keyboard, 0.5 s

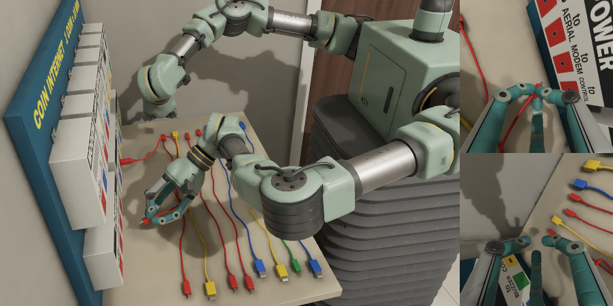R -203 530 948, -16 71 69, 16 71 -69, 21, tips 0 -19 147, 16 9 146, -16 9 146. L -170 585 585, -65 66 -39, -56 -76 -33, 5, tips 0 7 144, 11 -4 145, -11 -4 145. Base. Camera 1504, 0 58 81, 100 0 0

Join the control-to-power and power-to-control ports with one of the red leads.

L> a11 r23 w11 e11 j2 x5 index -1 -1 -1 middle 1 0 -1
